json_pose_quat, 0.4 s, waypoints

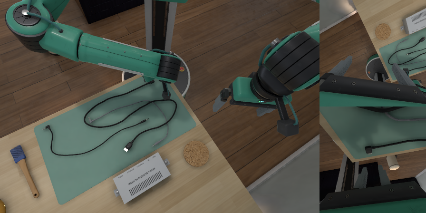R 396 -4 78, -47 -33 -82, 57 -82 0, 30. L 614 262 270, 0 0 -100, 0 -100 0, 110. Camera 808 50 706, -38 0 -93, -9 100 4
{"right": {"position": [0.396, -0.004, 0.078], "rotation": [0.091, 0.910, 0.284, -0.286], "gripper": 0.030}, "left": {"position": [0.614, 0.262, 0.270], "rotation": [0.001, 1.000, 0.001, -0.001], "gripper": 0.110}}

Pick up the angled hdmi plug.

{"right": {"position": [0.392, 0.000, 0.042], "rotation": [0.090, 0.910, 0.286, -0.288]}, "left": {"position": [0.614, 0.260, 0.270], "rotation": [0.000, 1.000, 0.001, 0.000]}}
